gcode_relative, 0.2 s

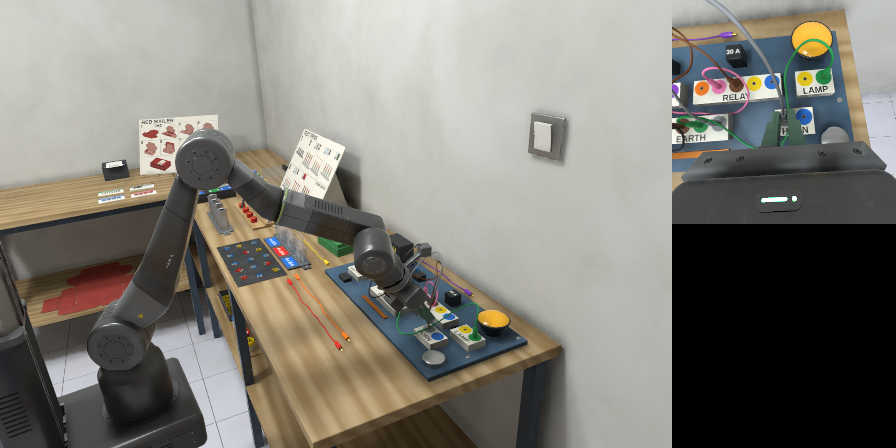R 656 -285 869, 57 -6 -82, -10 -99 0, 10. Base. Camera 52 -1012 1483, 44 81 -38, 87 -49 -6

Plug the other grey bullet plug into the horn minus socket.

G91 G1 X1.6 Y0.1 Z-2.0 A0.0 B0.0 C0.0 S0.0
